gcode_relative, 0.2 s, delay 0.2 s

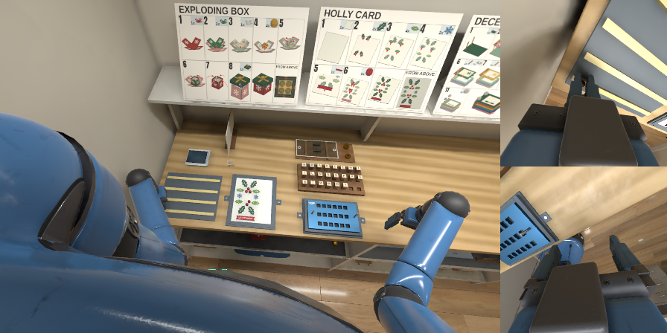R 521 -367 117, 0 0 -100, 0 -100 0, 94. L 293 504 24, 0 0 -100, 61 -79 0, 11. Base. Head 23 58. Camera 94 27 919, 49 21 -85, 39 -92 0

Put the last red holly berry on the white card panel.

T2 G91 G1 X1.1 Y-1.8 Z12.7 A0.0 B0.0 C0.5 S10.4
